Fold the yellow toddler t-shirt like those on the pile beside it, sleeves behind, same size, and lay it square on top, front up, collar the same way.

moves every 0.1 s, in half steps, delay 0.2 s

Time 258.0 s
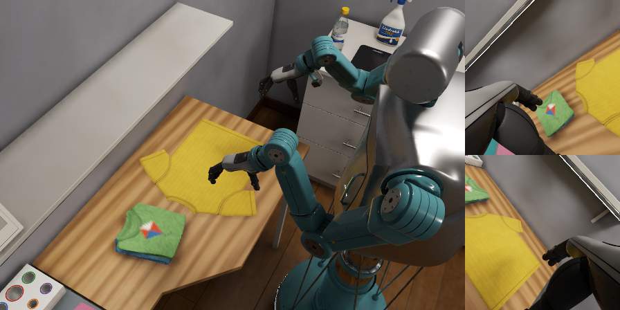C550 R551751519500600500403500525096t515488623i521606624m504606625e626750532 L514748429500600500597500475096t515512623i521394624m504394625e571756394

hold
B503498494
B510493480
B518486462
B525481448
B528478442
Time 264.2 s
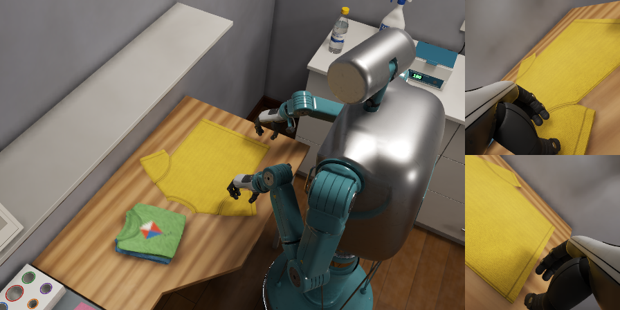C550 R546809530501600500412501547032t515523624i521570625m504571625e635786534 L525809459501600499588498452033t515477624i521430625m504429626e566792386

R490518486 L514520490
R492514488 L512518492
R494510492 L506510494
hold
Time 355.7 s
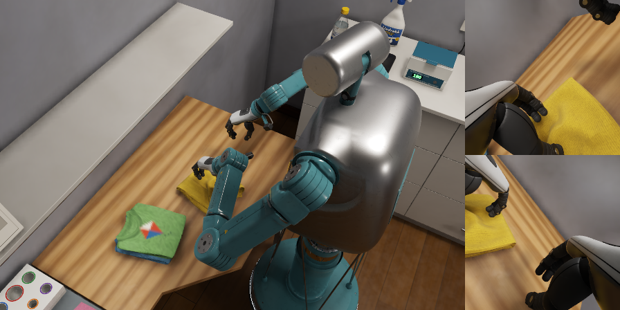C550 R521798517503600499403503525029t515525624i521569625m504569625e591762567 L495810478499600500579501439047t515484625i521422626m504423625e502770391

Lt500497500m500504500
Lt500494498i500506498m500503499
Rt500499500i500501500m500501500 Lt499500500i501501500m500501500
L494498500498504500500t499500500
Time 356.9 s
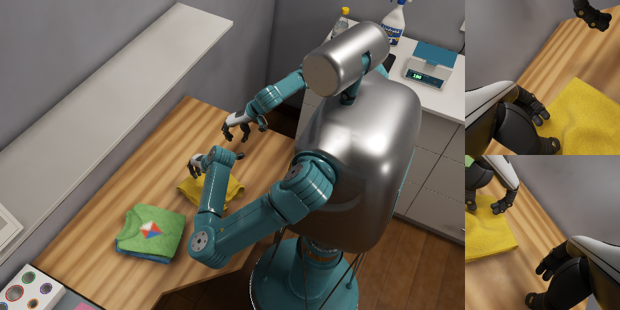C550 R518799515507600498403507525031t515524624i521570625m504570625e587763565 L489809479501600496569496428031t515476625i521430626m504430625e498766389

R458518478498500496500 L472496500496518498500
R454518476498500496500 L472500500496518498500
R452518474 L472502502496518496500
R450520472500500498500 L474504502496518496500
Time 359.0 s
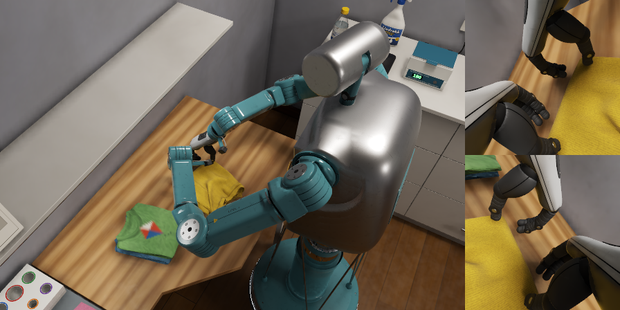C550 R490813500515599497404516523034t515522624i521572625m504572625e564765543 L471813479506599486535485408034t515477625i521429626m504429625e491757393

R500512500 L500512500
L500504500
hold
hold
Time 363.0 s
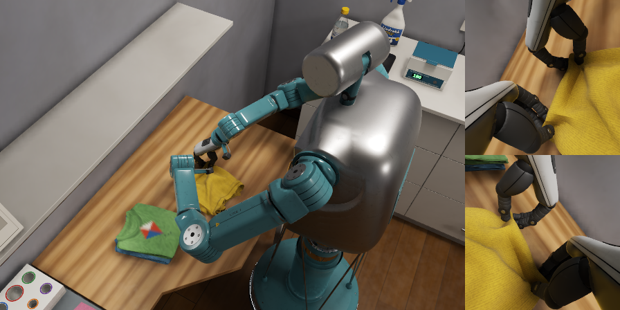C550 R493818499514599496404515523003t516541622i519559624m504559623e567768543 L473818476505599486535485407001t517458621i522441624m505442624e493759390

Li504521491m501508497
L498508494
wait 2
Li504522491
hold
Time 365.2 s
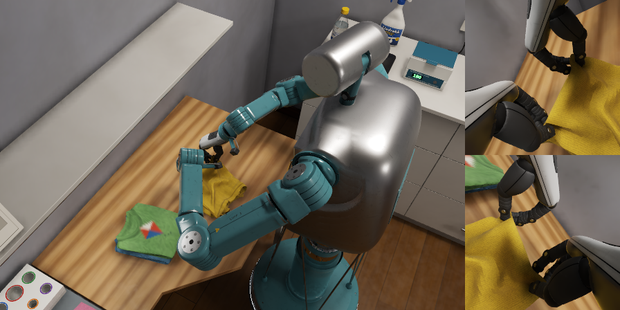C550 R498803495510599501404510524001t518540623i529554624m504558625e565766543 L478803472500599489536490407000t518459622i520442625m505445624e492754382

R508454492514500516500t502531484i490482492 L508454492514500516500
R508456492514500516500m501488495 L508456492514500516500
R508456492514500516500 L508456494514500516500
R506456496514500516500i491480491 L506456496514502516500
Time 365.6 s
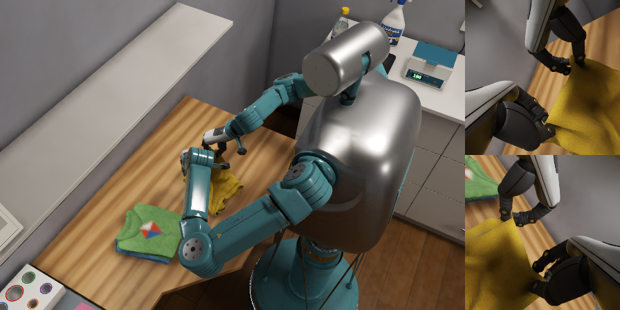C550 R499794494500599510403498524001t518540623i529555625m504558625e562763543 L479794471490599498536502407000t518458623i521442626m505445624e494752376

R504456498516500514500i491480490 L504458496514502516500
R502458498514500514500t503531484i493479489m500488494 L500458498514500516500
R500460498512500514500i496477489 L500460498512500514500
R500462500512500512500 L500462500510500512500
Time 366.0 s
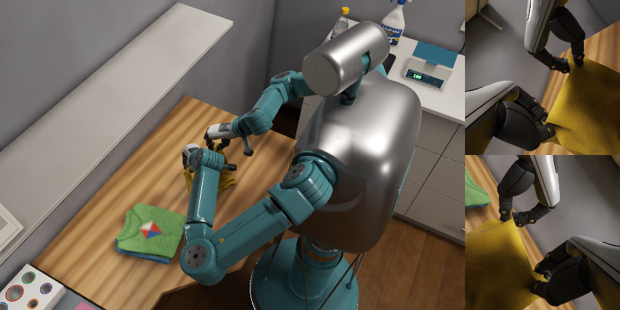C550 R500784493489597521404484523001t515541623i523556626m504557625e559760542 L480784470478597509534516408000t518458623i521442626m505445624e495750371

R500462502510500510500 L498462502510500510500
R498462502508500508500e484476500 L496464502508500508500
R496466502506500506500t505531484 L496466502506500508500
R496468504506500506500 L496468504504500506500
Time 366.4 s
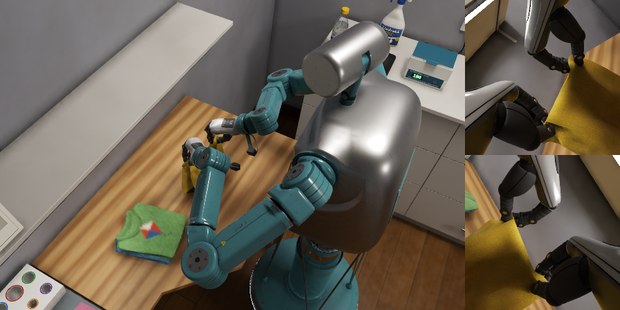C550 R500776493480594528406473522001t515541623i523556626m503557625e556757541 L480776470470594517533527409000t518458623i521442626m505445624e496748368

R496472504 L496470504504500504500e492486502
R496474504502500502500e488474506 L496474504
R496478504e486464510 L496478504
R496484504e490470510 L496484502
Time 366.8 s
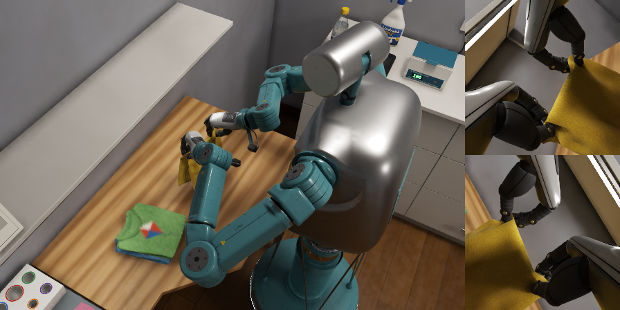C550 R499769494476592532407468520001t515541623i523556626m503557625e553753541 L479769471465592520531532410000t518458623i521442626m505445624e495746368

hold
hold
hold
hold
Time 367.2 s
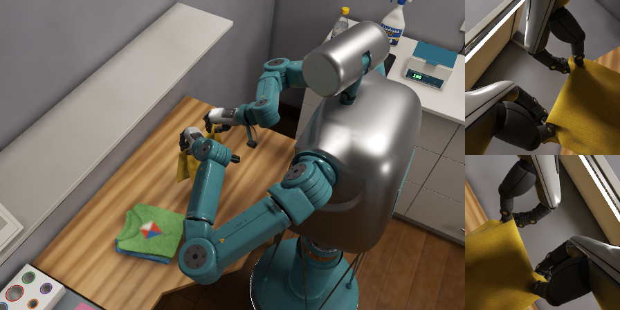C550 R498766494475591532407468520001t515541623i523556626m503557625e551747543 L478765472465591521531532411000t518458623i521442626m505445624e494744369

hold
hold
hold
hold
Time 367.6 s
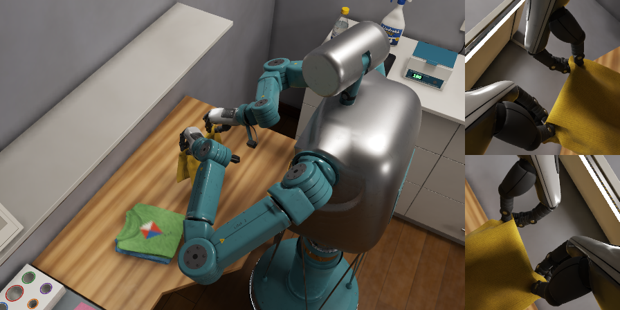C550 R498766494476591532407468520001t515541623i523556626m503557625e551747543 L478765472465591521531532411000t518458623i521442626m505445624e494744369

hold
hold
hold
hold
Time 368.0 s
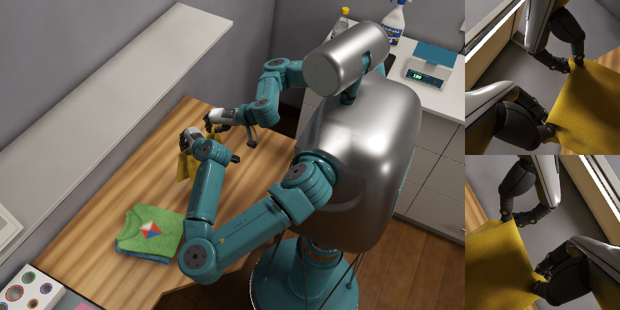C550 R498766494476591532407468520001t515541623i523556626m503557625e551747543 L478765472465591521531532411000t518458623i521442626m505445624e494744369

hold
L500500500
hold
hold
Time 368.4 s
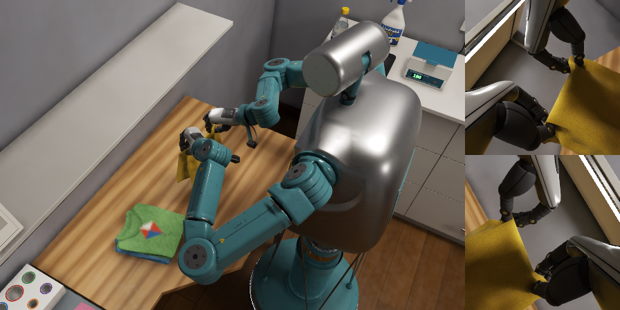C550 R498766494476591532407468520001t515541623i523556626m503557625e551747543 L478765472465591521531532411000t518458623i521442626m505445624e494744369

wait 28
B500500507
B500500519
B500500534
B500500547
B500500557
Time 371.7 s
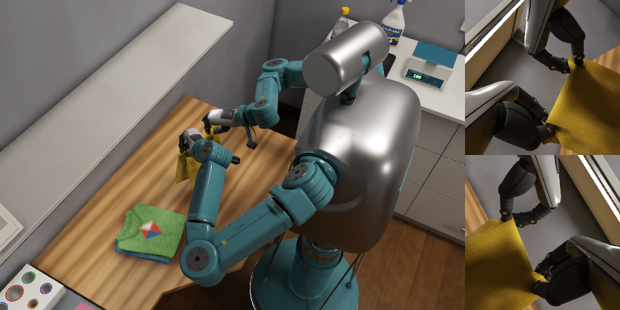C550 R497766492475591531407468518001t515541623i523556626m503557625e549747541 L478765469465591520533532411000t518458623i521442626m505445624e496745366

B500500565
B500500570
Lt502472485 B500500572
Rt504531484 L500500500 B500500570
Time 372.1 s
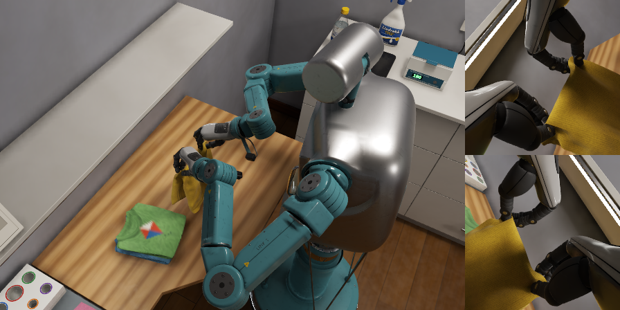C550 R491766474470591527405468502001t515541623i523556626m503557625e534747532 L476765448462591514548532418000t518458623i521442626m505445624e511745350

B500500564
B500500556
Ri496476488 B500500546
B500500534
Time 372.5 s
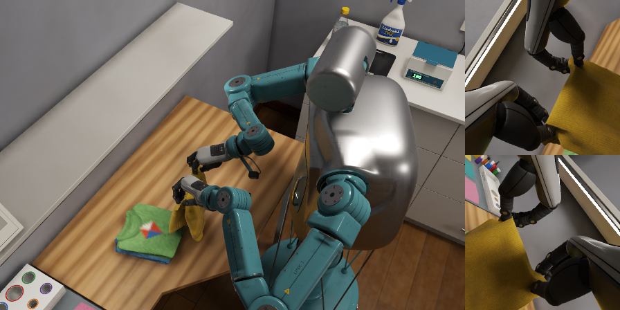C550 R488766451465591520407468482001t516541623i523556626m503557625e518747516 L479765422460591505564532430000t518458623i521442626m505446624e534745334

B500500520
hold
hold
hold
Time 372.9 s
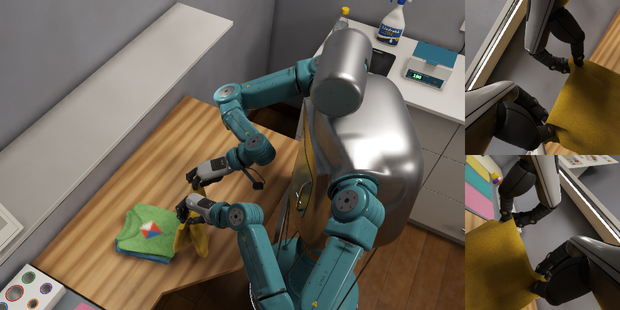C550 R489766439463591516409468472001t516541623i523557626m503556625e511747507 L483765409460591501571532438000t518458623i521442626m505446624e547745328

hold
hold
R500500500 L500500500
hold
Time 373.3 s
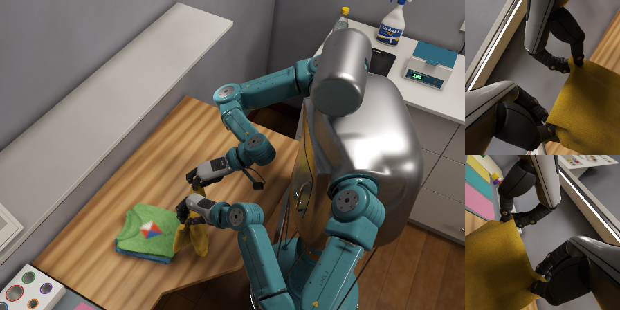C550 R489766439463591516409468472001t516541623i523557626m503556625e511747507 L483765409460591501571532438000t518458623i521442626m505446624e547745328

hold
hold
hold
hold
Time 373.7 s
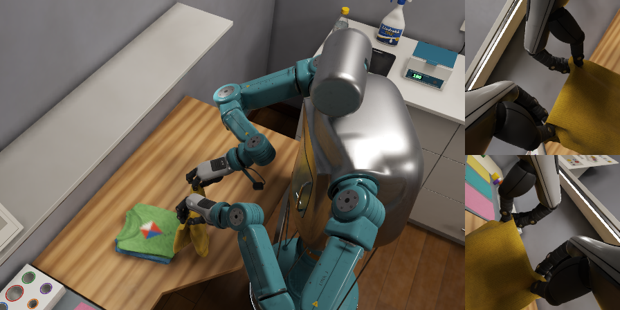C550 R489766439463591516409468472001t516541623i523557626m503556625e511747507 L483765409460591501571532438000t518458623i521442626m505446624e547745328

hold
hold
hold
hold
